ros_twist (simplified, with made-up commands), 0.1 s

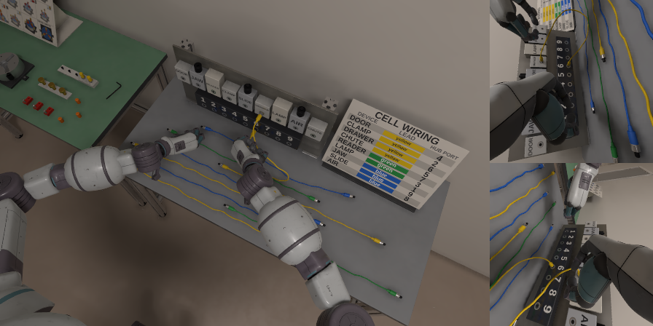R 881 -43 213, 77 -17 -61, 22 98 1, 7, tips 24 39 133, 26 77 135, 9 55 93. L 850 245 124, 67 42 -62, -57 82 -7, 6, tips 24 -39 133, 27 -77 135, 9 -54 93. Base. Camera 365 -266 1279, 37 20 -91, 46 -89 0

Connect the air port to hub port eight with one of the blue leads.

right_twist: {linear: {x: -0.007, y: -0.221, z: -0.084}, angular: {x: 0.03, y: -0.05, z: -0.59}}
right_gripper: {position: 0.006}
right_thumb: {thumb_x: 0.000, thumb_y: 0.000, thumb_z: 0.000}
right_index: {index_x: 0.000, index_y: 0.000, index_z: 0.000}
right_middle: {middle_x: 0.000, middle_y: 0.000, middle_z: 0.000}
left_twist: {linear: {x: 0.038, y: 0.000, z: -0.035}, angular: {x: 0.02, y: 0.11, z: 0.45}}
left_gripper: {position: 0.006}
left_thumb: {thumb_x: 0.000, thumb_y: 0.000, thumb_z: 0.000}
left_index: {index_x: 0.000, index_y: 0.000, index_z: 0.000}
left_middle: {middle_x: 0.000, middle_y: 0.000, middle_z: 0.000}
cmd_vel: {linear: {x: 0.000, y: 0.000}, angular: {z: 0.00}}
